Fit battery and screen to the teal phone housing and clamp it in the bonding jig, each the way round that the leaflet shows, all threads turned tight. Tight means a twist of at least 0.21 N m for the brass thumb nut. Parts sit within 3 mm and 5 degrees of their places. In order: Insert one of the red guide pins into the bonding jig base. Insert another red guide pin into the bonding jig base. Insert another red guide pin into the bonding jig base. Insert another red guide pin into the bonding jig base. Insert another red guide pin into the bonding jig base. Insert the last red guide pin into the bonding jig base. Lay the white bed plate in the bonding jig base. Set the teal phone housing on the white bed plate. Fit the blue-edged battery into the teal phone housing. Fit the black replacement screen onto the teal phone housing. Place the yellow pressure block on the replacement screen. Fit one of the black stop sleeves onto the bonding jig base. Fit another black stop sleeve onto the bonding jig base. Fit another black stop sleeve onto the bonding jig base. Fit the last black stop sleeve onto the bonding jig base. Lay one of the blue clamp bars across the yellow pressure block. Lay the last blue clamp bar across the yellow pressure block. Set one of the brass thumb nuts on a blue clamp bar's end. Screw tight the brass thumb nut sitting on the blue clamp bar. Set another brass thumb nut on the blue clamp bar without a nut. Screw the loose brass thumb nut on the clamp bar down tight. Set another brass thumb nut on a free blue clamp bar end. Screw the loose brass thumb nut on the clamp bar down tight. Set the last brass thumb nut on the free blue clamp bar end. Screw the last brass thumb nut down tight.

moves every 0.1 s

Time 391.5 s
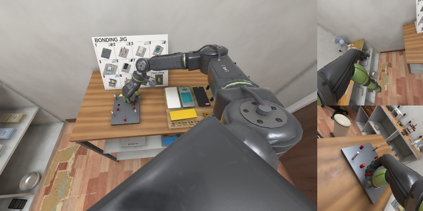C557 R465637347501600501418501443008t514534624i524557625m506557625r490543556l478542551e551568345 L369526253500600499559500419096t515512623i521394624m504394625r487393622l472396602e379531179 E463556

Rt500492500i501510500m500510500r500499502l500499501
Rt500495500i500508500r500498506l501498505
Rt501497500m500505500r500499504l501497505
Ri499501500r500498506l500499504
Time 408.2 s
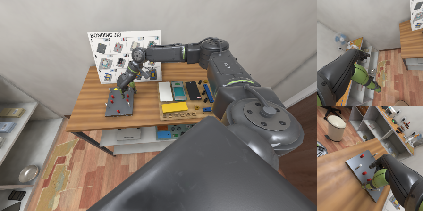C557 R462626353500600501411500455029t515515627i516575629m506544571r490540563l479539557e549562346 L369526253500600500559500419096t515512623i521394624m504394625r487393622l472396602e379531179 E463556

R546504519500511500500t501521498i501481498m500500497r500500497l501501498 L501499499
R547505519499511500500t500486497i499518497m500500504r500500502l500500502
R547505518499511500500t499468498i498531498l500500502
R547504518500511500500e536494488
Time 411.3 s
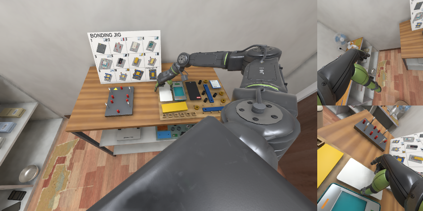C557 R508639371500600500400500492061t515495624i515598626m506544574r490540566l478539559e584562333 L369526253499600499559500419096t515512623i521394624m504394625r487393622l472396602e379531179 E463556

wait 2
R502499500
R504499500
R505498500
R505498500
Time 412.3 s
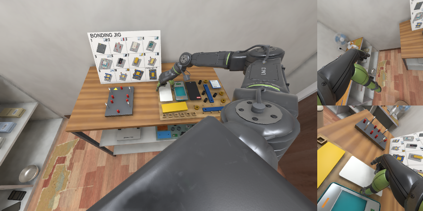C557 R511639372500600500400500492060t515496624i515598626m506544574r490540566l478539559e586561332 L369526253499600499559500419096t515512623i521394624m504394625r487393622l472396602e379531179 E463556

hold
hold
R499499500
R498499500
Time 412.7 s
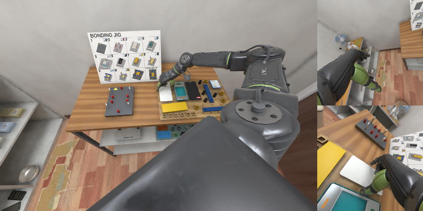C557 R511639372500600500400500492060t515495624i515598626m506544574r490540566l478539559e586561332 L369526253499600499559500419096t515512623i521394624m504394625r487393622l472396602e379531179 E463556

hold
hold
hold
R499499498
R498499498
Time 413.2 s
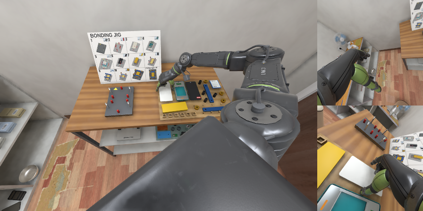C557 R511639372500600500400500492060t515495624i515598626m506544574r490540566l478539559e586561332 L369526253499600499559500419096t515512623i521394624m504394625r487393622l472396602e379531179 E463556

R498501499
R500503499
R501505499
R501505500
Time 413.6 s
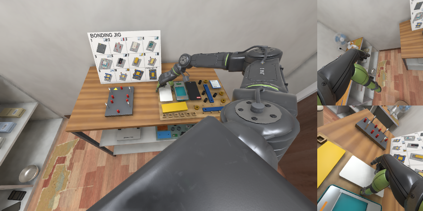C557 R510641371500600500400500492060t515495624i515598626m506544574r490540566l478539559e585562332 L369526253499600499559500419096t515512623i521394624m504394625r487393622l472396602e379531179 E463556

R500503500
hold
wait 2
Rt501506500i500496499
hold
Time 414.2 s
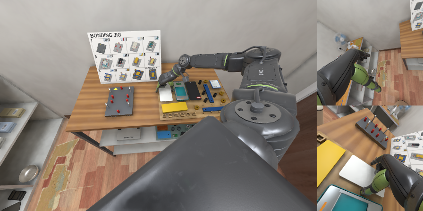C557 R510642372500600500400500492060t515496624i515598626m506544574r490540566l478539559e585563332 L369526253499600499559500419096t515512623i521394624m504394625r487393622l472396602e379531179 E463556

Rt500506500
Rt500506500i500494500
Rt500506500i500493500
Rt500506500i500497500
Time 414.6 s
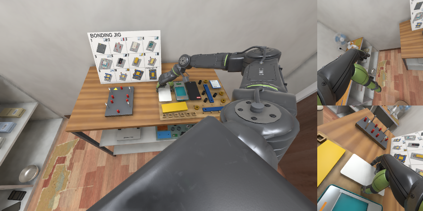C557 R510642372500600500400500492050t515503624i515591625m506544574r490540566l478539559e585563332 L369526253499600499559500419096t515512623i521394624m504394625r487393622l472396602e379531179 E463556

Ri500495501m500500499
Rt500509501i500491501m500500497r500500497l500500498
R501494499t500508501l501500497e500495501
R501485499i500490501m500500497r500500497
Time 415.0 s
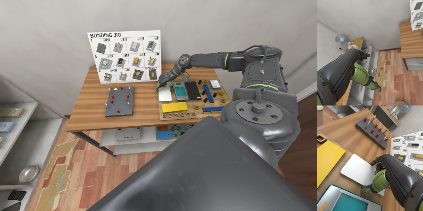C557 R510640372500600500400500492049t515503625i515591625m506544572r490540563l479539557e585562332 L369526253499600499559500419096t515512623i521394624m504394625r487393622l472396602e379531179 E463556

R497474498501500499500t500509500m500500497r500500497l501501498
R491465496m500500497r500500497l500500498
R481463494501500500500
R469467491i501491500m500500497r500500497l500500498
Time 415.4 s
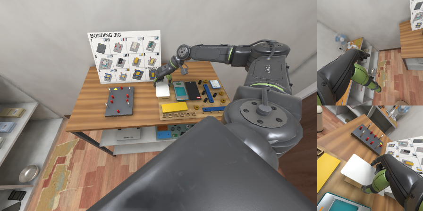C556 R504627370500600501400500493049t515504624i515591626m506544569r491540560l479540555e586558332 L369526253499600499559500419096t515512623i521394624m504394625r487393622l472396602e379531179 E463556

R458476488501500500500
R453485487502500500500
R452491486m500501498r499501499l500501498e471500516
R451495486502500501500e468499516
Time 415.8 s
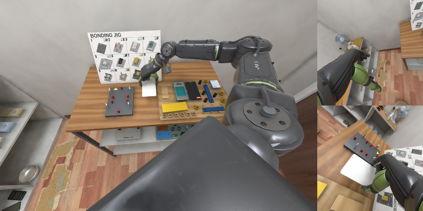C557 R484621365500600503400500493049t515503624i515591625m506544566r490540558l479541553e576558338 L369527253499600499559500419096t515512623i521394624m504394625r487393622l472396602e379531179 E463556

R451498485e463500516
R452500485501500500500m500500499r500502499e462501514
R452500486502501500500
R451501486
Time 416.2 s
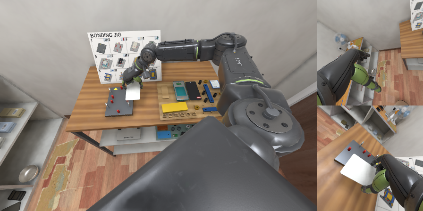C557 R463622359500600505400501493049t515503624i515591625m506545565r490542557l478541552e560558344 L369526253499600499559500419096t515512623i521394624m504394625r487393622l472396602e379531179 E463556

R453504487502500501500
R457507488
R465512489501500501500
R475517492501500501500e473507500
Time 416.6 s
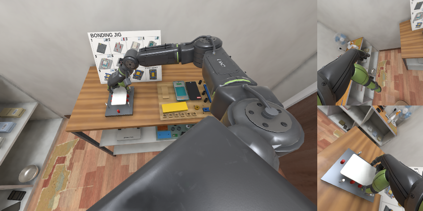C557 R445626355500600507400500493049t515503624i515591625m506545565r490542557l478541552e543561346 L369526253500600499559500419096t515512623i521394624m504394625r487393622l472396602e380531179 E463556

R487519495
R496515498
R501510500
R501504500
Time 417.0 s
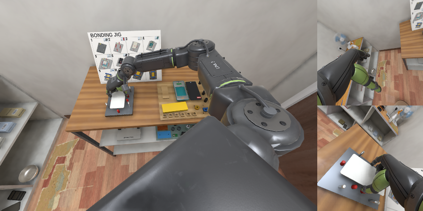C557 R443632354500600508400500493049t515503624i515591625m506545565r490542557l478541552e538563346 L369526253500600500559500419096t515512623i521394624m504394625r487393622l472396602e380531179 E463556

hold
hold
hold
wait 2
R503499500
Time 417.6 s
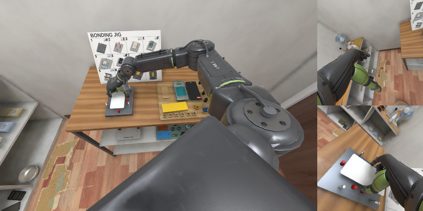C557 R442632354499600508400500493049t515503624i515591625m506545565r490542557l478541552e538564346 L369526253500600500559500419096t515512623i521394624m504394625r487393622l472396602e379531179 E463556

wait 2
R501498500
hold
R501499500
R502500499501500500500
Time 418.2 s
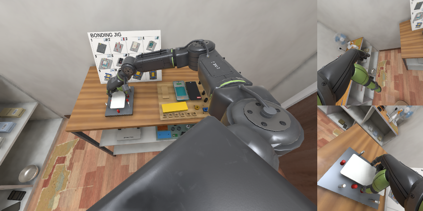C557 R443632354499600508400500493049t515503624i515591625m506545565r490542557l478541552e539564346 L369526253500600500559500419096t515512623i521394624m504394625r487393622l472396602e379531179 E463556

R502502499
R502502499
R502502499
R501502499
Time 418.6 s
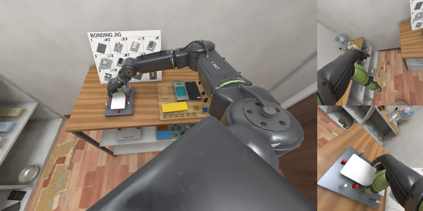C557 R443633354499600508400500493049t515503624i515591625m506545565r490542557l478541552e539564346 L369526253500600500559500419096t515512623i521394624m504394625r487393622l472396602e379531179 E463556

R501503500
R501504500
R501504500
R501504500
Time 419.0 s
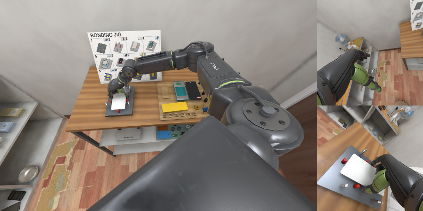C557 R443636354499600508400500493049t515503624i515591625m506545565r490542557l478541552e538565346 L369526253500600500559500419096t515512623i521394624m504394625r487393622l472396602e379531179 E463556

R502504499
R502505499
R501504500t502509500
R501502500
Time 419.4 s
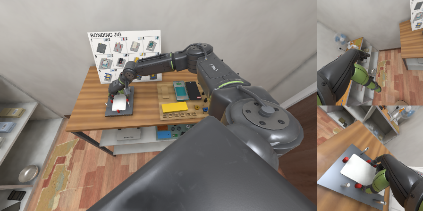C557 R443638354500600508400500493049t515503624i515591625m506545565r490542557l478541552e538566345 L369526253500600500559500419096t515512623i521394624m504394625r487393622l472396602e379531179 E463556

R501501500
hold
R501500499t499509500
hold
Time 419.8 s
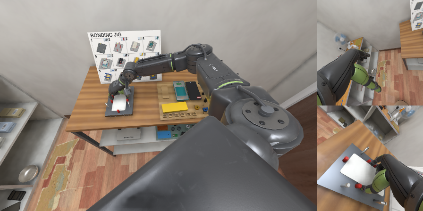C556 R443639354500600508400500493050t516503624i515591625m506545565r490542557l478541552e538567345 L369526253500600500559500419096t515512623i521394624m504394625r487393622l472396602e379531179 E463556

hold
hold
Rt500506500i500495500
Rt500501500i500499500
Rt500498500i500502500
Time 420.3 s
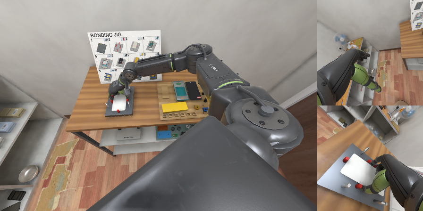C556 R443639354500600508400500493050t516503624i515591625m506545565r490542557l478541552e538567345 L369526253500600500559500419096t515512623i521394624m504394625r487393622l472396602e379531179 E463556

Rt500496500i500503500
Rt500493500i500506500m500500501r500500501l500500501
Rt500492500i500507500m500499505r500499504l500499504
Rt500493500i500505500m500499507
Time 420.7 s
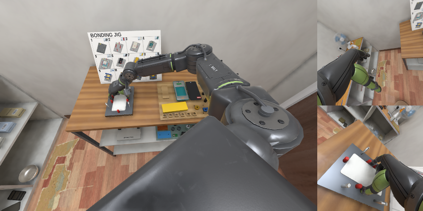C556 R443639354500600508400500493060t515496624i515598625m506544566r490542559l478541553e538567345 L369526253500600499559500419096t515512623i521394624m504394625r487393622l472396602e379531179 E463556

Rt500498500i500501500m500499507l500499502
Rt500501500i500498500m500500505r500500502l500500502
Rt500503500r500500502
R501495500
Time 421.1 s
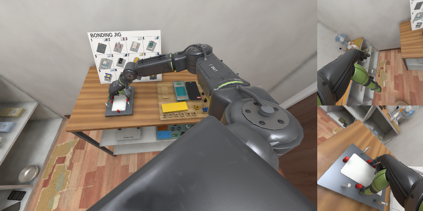C557 R443639354500600508400500493062t515494624i515598625m506543573r490541562l478540556e538567345 L369526253500600499559500419096t515512623i521394624m504394625r487393622l472396602e379531179 E463556

R502485500m500500501r500500502l501500502
R508478501r500500502
R524479504r500500502
R540485508l500500501e536489500
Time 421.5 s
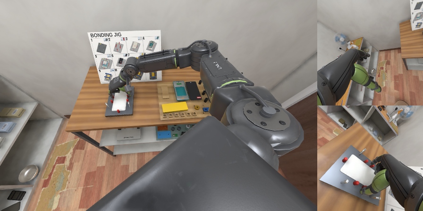C556 R448632355500600509400500493060t515496624i515597625m506543574r490541565l479540558e544564346 L369526253500600500559500419096t515512623i521394624m504394625r487393622l472396602e380531179 E463556

R549490510499499500500r500499501l500499501e543490497
R551495510498499500500r500499501e543494494
R552499510
R552499511498500500500
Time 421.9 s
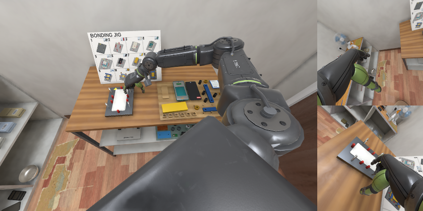C557 R469629359499600507400500492059t515496624i515597625m506543574r490540566l478539559e562560343 L369526253500600499559500419096t515512623i521394624m504394625r487393622l472396602e379531179 E463556

R552499511
R552500510498500499500
R551500510
R551500510498499500500
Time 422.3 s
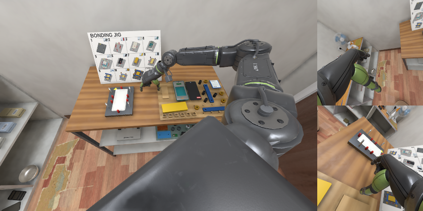C557 R488629363500600505400500492059t515496624i515597625m506543574r490540566l478539559e579559336 L369526253499600499559500419096t515512623i521394624m504394625r487393622l472396602e379531179 E463556

R551500511
R552500511
R552500511498500499500
R550501510
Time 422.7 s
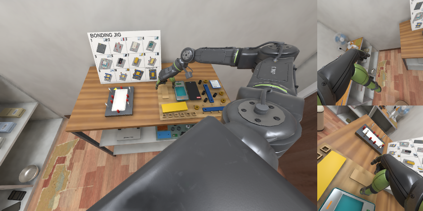C556 R513630368500600503400500492059t515496624i515597625m506543574r490540566l478539559e591557328 L369526253499600499559500419096t515512623i521394624m504394625r487393622l472396602e379531179 E463556

R548503510
R544504509499500500500
R536506507
R527508505
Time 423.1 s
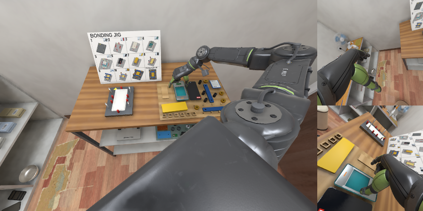C556 R532632372500600501400500492059t515496624i515597625m506543574r490540566l478539559e597555323 L369526253499600499559500419096t515512623i521394624m504394625r487393622l472396602e379531179 E463556

R515511502
R506511500
hold
hold
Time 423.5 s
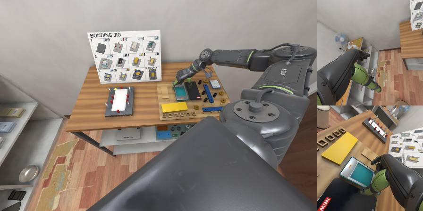C557 R536636373500600501400500492059t515496624i515597625m506543574r490540566l478539559e597556323 L369526253499600499559500419096t515512623i521394624m504394625r487393622l472396602e379531179 E463556

R500499500
hold
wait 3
R499499498
hold
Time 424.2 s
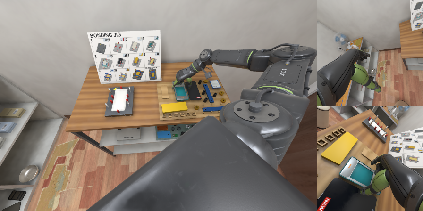C557 R536636373500600501400500492059t515496624i515597625m506543574r490540566l478539559e597556323 L369526253499600499559500419096t515512623i521394624m504394625r487393622l472396602e379531179 E463556

hold
R500498499
hold
hold
R500499499
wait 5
R498499499
R497499499499499500500
